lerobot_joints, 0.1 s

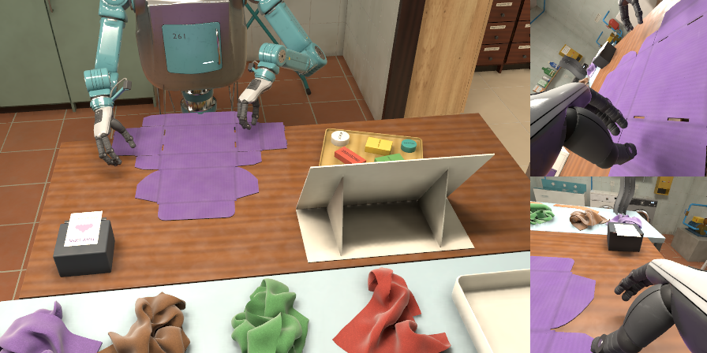R joints 43 13 -6 96 18 -78 48, 652 -215 905, 25 49 -83, 89 -45 0, 68, tips 15 5 124, 21 88 126, 4 88 126. L joints 39 35 -27 119 43 -72 -2, 532 159 894, 25 -3 -97, -71 67 -21, 24, tips 15 -28 124, 21 -66 126, 4 -66 126. Torso joints 248. Base. Camera 1976 26 1866, -77 10 -63, 13 99 0
{"right_j1.pos": 43.0, "right_j2.pos": 13.0, "right_j3.pos": -6.3, "right_j4.pos": 96.1, "right_j5.pos": 18.1, "right_j6.pos": -78.4, "right_j7.pos": 47.7, "right_grip.pos": 71, "right_thumb_x.pos": 15.4, "right_thumb_y.pos": 5.0, "right_thumb_z.pos": 124.3, "right_index_x.pos": 21.2, "right_index_y.pos": 88.3, "right_index_z.pos": 125.8, "right_middle_x.pos": 4.1, "right_middle_y.pos": 88.2, "right_middle_z.pos": 125.6, "left_j1.pos": 38.8, "left_j2.pos": 35.4, "left_j3.pos": -27.2, "left_j4.pos": 118.9, "left_j5.pos": 42.8, "left_j6.pos": -72.1, "left_j7.pos": -1.7, "left_grip.pos": 25, "left_thumb_x.pos": 14.9, "left_thumb_y.pos": -27.5, "left_thumb_z.pos": 124.2, "left_index_x.pos": 21.1, "left_index_y.pos": -66.4, "left_index_z.pos": 125.6, "left_middle_x.pos": 4.2, "left_middle_y.pos": -66.0, "left_middle_z.pos": 125.5, "t1.pos": 247.9, "forward.pos": 0.0, "left.pos": 0.0, "turn_left.pos": 0.0}

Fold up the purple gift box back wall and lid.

{"right_j1.pos": 44.2, "right_j2.pos": 12.3, "right_j3.pos": -3.5, "right_j4.pos": 92.5, "right_j5.pos": 21.6, "right_j6.pos": -77.9, "right_j7.pos": 52.0, "right_grip.pos": 72, "right_thumb_x.pos": 14.6, "right_thumb_y.pos": 4.8, "right_thumb_z.pos": 124.5, "right_index_x.pos": 21.1, "right_index_y.pos": 88.5, "right_index_z.pos": 125.8, "right_middle_x.pos": 4.1, "right_middle_y.pos": 88.4, "right_middle_z.pos": 125.6, "left_j1.pos": 39.8, "left_j2.pos": 37.5, "left_j3.pos": -28.8, "left_j4.pos": 120.6, "left_j5.pos": 49.7, "left_j6.pos": -73.7, "left_j7.pos": -7.4, "left_grip.pos": 25, "left_thumb_x.pos": 14.8, "left_thumb_y.pos": -27.5, "left_thumb_z.pos": 124.1, "left_index_x.pos": 21.1, "left_index_y.pos": -66.5, "left_index_z.pos": 125.6, "left_middle_x.pos": 4.2, "left_middle_y.pos": -66.0, "left_middle_z.pos": 125.5, "t1.pos": 248.0, "forward.pos": 0.0, "left.pos": 0.0, "turn_left.pos": 0.0}
